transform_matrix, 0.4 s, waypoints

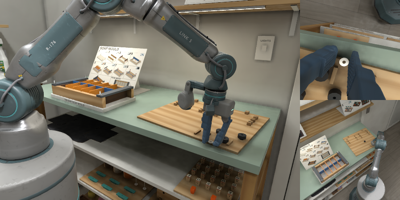R 264 -556 22, 2 6 -100, 34 94 6, 24. Base. Camera -398 -600 359, 89 34 -30, 35 -94 1
matrix: -0.942 0.335 0.019 0.264 0.336 0.940 0.057 -0.556 0.001 0.060 -0.998 0.022; gripper: 0.024
base: 0.000 0.000 0.000

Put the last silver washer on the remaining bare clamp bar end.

matrix: -0.929 0.368 0.024 0.233 0.369 0.928 0.052 -0.640 -0.003 0.057 -0.998 0.020
